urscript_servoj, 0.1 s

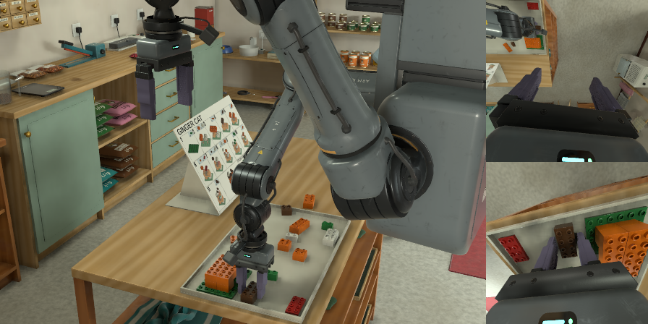R joints 94 -1 -127 96 -53 0 -92, 387 12 25, 0 0 -100, 99 14 0, 40. L joints 161 23 -138 96 -80 60 139, 440 230 533, 0 0 -100, 0 100 0, 94. Torso joints 779. Base. Camera -202 997 831, 49 -78 -38, -85 -53 0
servoj([1.6343, -0.0236, -2.2202, 1.6723, -0.9217, 0.0021, -1.6048]) # right
rq_move(148) # right
servoj([2.8166, 0.4070, -2.4081, 1.6822, -1.4041, 1.0476, 2.4324]) # left
rq_move(0) # left
set_torso([0.779])
set_base([0.000, 0.000, 0.0000])

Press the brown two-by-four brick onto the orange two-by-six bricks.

rq_move(255) # right
set_base([0.000, 0.000, -0.0002])
